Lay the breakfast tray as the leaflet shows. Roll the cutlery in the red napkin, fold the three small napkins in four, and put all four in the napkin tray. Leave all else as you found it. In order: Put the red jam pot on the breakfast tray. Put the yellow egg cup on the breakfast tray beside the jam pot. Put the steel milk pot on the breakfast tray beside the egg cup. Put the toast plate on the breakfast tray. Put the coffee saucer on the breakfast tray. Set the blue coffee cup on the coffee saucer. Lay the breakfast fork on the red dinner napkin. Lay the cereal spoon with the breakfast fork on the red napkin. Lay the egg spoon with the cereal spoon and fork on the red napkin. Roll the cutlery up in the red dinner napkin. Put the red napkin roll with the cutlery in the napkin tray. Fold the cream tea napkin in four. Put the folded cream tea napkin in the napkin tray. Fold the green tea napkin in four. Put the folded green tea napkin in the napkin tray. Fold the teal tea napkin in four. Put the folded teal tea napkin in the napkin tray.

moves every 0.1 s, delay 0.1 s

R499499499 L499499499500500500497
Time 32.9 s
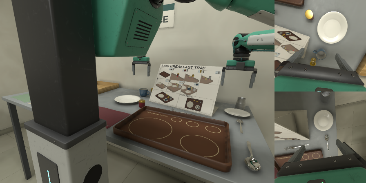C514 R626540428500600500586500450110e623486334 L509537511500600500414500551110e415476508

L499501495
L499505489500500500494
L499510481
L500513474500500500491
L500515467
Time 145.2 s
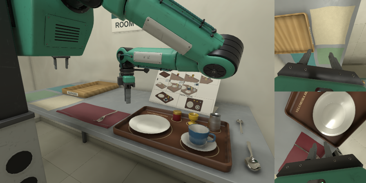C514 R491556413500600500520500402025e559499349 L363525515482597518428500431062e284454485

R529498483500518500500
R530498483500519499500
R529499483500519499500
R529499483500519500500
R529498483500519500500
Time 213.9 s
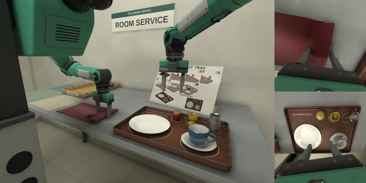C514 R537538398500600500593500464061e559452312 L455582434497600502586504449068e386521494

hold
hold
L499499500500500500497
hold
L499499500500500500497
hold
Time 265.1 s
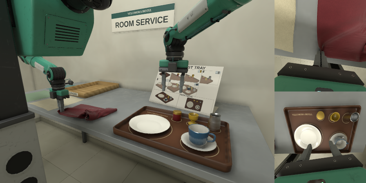C514 R537538398500600500593500464061e559452312 L390581447500600500586500448002e317500499

L489500515
L490500514
L491499511
L494499507
hold
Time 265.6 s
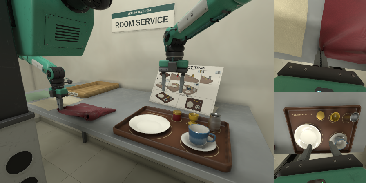C514 R536538398500600500593500464061e559452312 L385581454500600500586500448002e311493499

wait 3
L499500499
hold
L500500499
L500500499
hold
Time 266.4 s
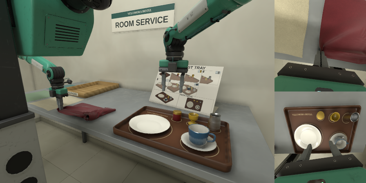C514 R536538398500600500593500464061e559452312 L386581454499600500586500448002e311494499

L499500499
hold
hold
hold
hold
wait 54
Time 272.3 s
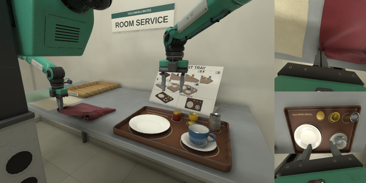C514 R537538398500600500593500464061e559452312 L386581454499600500586500448002e311494499

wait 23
L498501500500500500514
L497502500500500500520
L497502501
hold
L498500500
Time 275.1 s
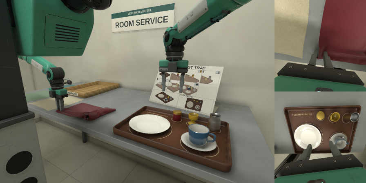C514 R536538398500600500593500464061e559452312 L385582454499600500586500448022e311493499

hold
hold
hold
L499491500e500494504
L500482500500500500503
L505476499
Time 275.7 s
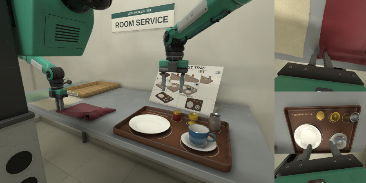C514 R536538398500600500593500464061e559453312 L385579454499600500586500448022e310491500

L512474497500500500504
L527479495
L541485493500500500504e545522516
L547489492e555525516
L548489492500500500503e556523513
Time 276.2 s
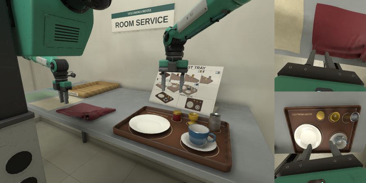C514 R536538398500600500593500464061e559452312 L398569452499600500586500448033e327498505

L547489491e557522509
L547489490500500499504e556518507
L546490490
L546491489500500500510
L542496487
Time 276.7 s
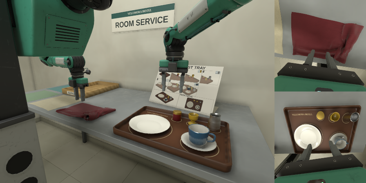C514 R537538398500600500593500464061e559452312 L423564447500600500586500448049e356508507

L536500485500500500507
L529502485
L523503485500500499503
L516503489
L511502492e516502497
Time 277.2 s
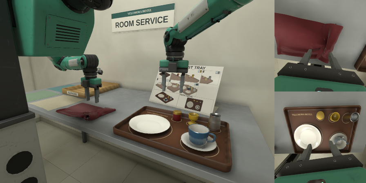C514 R537538398500600500593500464061e559453312 L441564439499600500586501449060e374515502

L506501496
hold
hold
hold
hold
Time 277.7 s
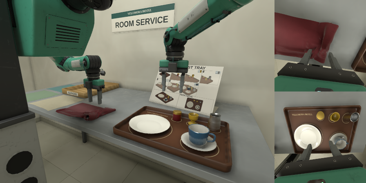C514 R537538398500600500593500464061e559453312 L443565438500600500586500449060e376514502

L503506498500500500497
L508513497500500500495
L511519496
L513521496
L511519497
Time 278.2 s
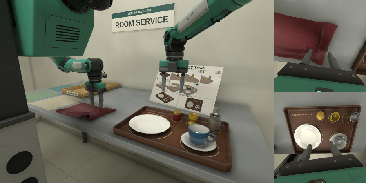C514 R537538398500600500593500464061e559453312 L447571437499600500586501449055e379517499

L507516497500500499500
L502513498
L500512499
L500512500
L499510500
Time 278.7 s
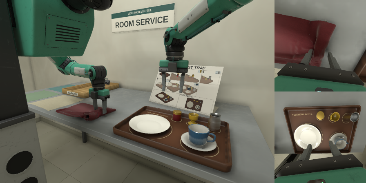C514 R537538398500600500593500464061e559453312 L450579436500600500586500448055e380520497

L499506500
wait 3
L499499499
hold
L499498499
hold
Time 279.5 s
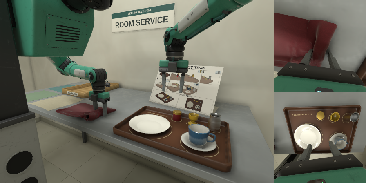C514 R537538398500600500593500464061e559453312 L450581436500600500586500448055e379520496

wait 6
L498500500500500500497
hold
L497499501
L497499501
L497499501
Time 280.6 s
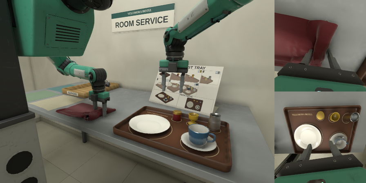C514 R537538398500600500593500464061e559453312 L449581436500600500586500448052e379520497

L497500500500500500497
L497500500
L497500501500500500497
hold
L497499501500500499497
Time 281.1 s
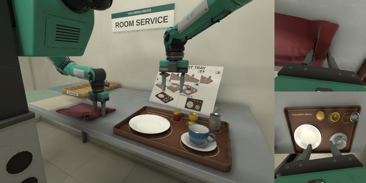C514 R537538398500600500593500464061e559453312 L448581436500600500586500448046e378520497

hold
L497499501500500500497
hold
L499499500501500500497
hold
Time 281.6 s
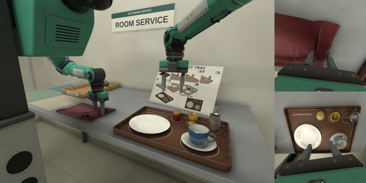C514 R537538398500600500593500464061e559453312 L448581437500600500586500448037e377520497

L499500499500500500497
hold
L498500500500500500497
hold
L499499500500500500497
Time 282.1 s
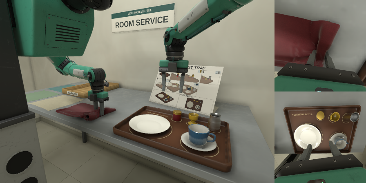C514 R537538398500600500593500464061e559453312 L448581437500600500586500448031e377520497

hold
L499499499500500500497
hold
L499499499500500500497
L499500500
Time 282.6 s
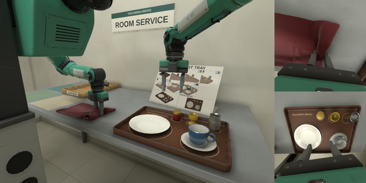C514 R537538398500600500593500464061e559453312 L448581437500600500586500448022e378520497

L499500500500500499497
hold
L498499500500500500497
hold
L499499500500500500497
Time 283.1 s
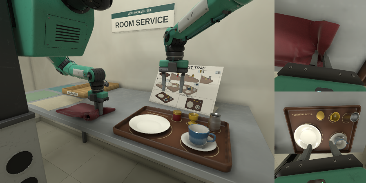C514 R537538398500600500593500464061e559453312 L448581437500600500586500448016e377520497

hold
L499499499500500500497
hold
L499500500500500500497
L499500500
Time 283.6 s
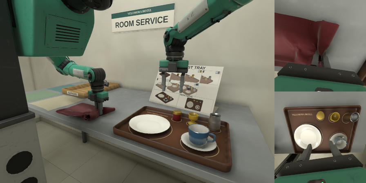C514 R537538398500600500593500464061e559453312 L448581437500600500586500448010e377520497

hold
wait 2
L497493500499500498500
L496486501498500495500
L495483502497500494500
L494485503497500494500
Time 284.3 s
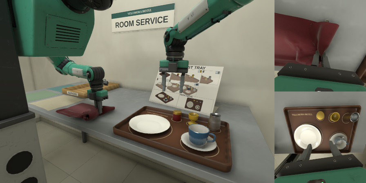C514 R537538398500600500593500464061e559453312 L447578437504600498585495448009e373519499

L494487502497500495500e485492508
L494490503497500495500e484492508
L494492503496500494500
L494493503496500494500
L493494503497500494500
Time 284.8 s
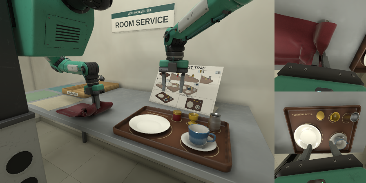C514 R537538398500600500593500464061e559453312 L444572439515598491584482449009e364515503

L493494503497500494500
L493494502497500495500
L494494503497500495500
L494495502497500495500
L494495502497500495500
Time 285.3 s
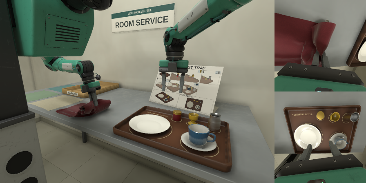C514 R537538398500600500593500464061e559453312 L442570441523596486582473450009e353513504

hold
hold
hold
hold
hold
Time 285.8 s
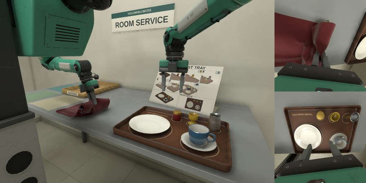C514 R537538398500600500593500464061e559453312 L441569441527595484581469451009e351512504

L498500500
L498500501
hold
hold
hold
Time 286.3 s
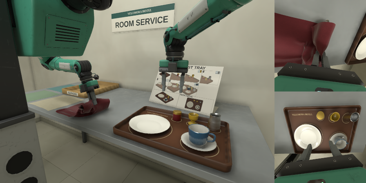C514 R537538398500600500593500464061e559453312 L441569441527595484581469451009e350512504

L497500501499500498500
L494501502498500496500
L493502503497500495500
L493502503497500494500
L493502503497500494500
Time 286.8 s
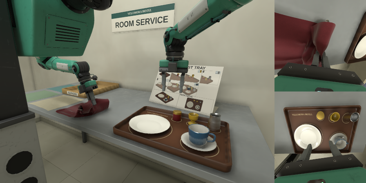C514 R537538398500600500593500464061e559453312 L439570443533593481579462452009e343511503

L493502503497500495500
L493502503497500495500e482491500
L493502503497500494500e482491499
L493503503497500494500
L493503503497500495500
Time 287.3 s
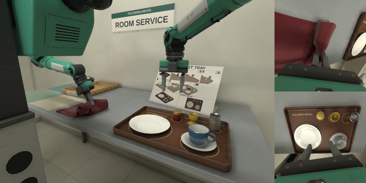C514 R537538398500600500593500464061e559452312 L436572444542588476575452454009e333507502

L494503502497500495500
L494503502497500495500
L495504501496500495500
L496504501496500494500
L496504501497500494500
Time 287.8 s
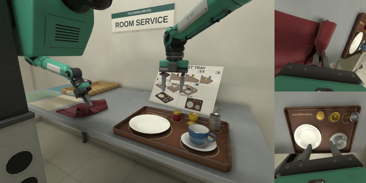C514 R537538398500600500593500464061e559452312 L433574446549582470570442458009e325504501

L496504501497500495500
L497505501497500495500
L497505501497500495500
L497505501497500495500
L497504501497499494500
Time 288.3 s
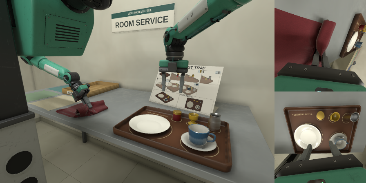C514 R537538398500600500593500464061e559452312 L432577446556575466564434461009e321503500

L497504501497499495500
L497503500498500496500
L498501500
hold
hold
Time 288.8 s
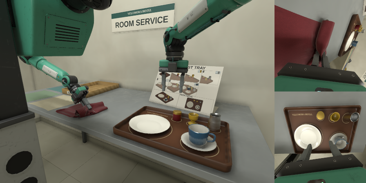C514 R537538398500600500593500464061e559452312 L431579447561571464561429463009e319502499

hold
hold
L499500500500500500514
hold
hold
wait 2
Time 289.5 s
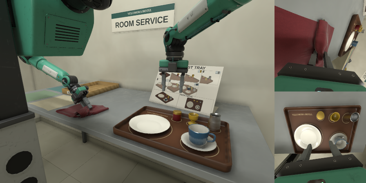C514 R537538398500600500593500464061e559452312 L431579447561571464561429463023e319502499

hold
hold
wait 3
L495492501501500502500e499493504
L491485504502500504500
L489482505503500505500
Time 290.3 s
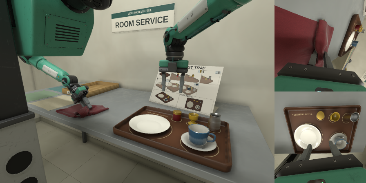C514 R537538398500600500593500464061e559452312 L430577448559572464562431463023e318499500

L490482505504500506503
L493484503505500508500
L497488501505500508500
L499490500505500508500
L500490500505500508500e515501509
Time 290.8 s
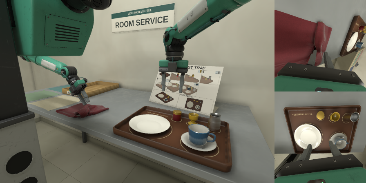C514 R536538398500600500593500464061e559452312 L427569449550582471570442458026e319497502

L500490500505500509500
L499491499505500509503
L499491499505500508500
L500491499505501508500
L500490500505501509500
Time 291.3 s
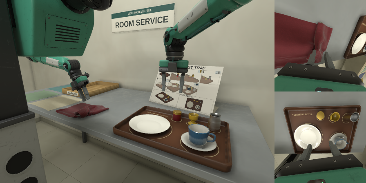C514 R537538398500600500593500464061e559453312 L427564450537591479578458453029e328499506

L500490500505500509500
L499490500504500508500
L499491499504500508503
L499490500505500509500
L499490500505500509500
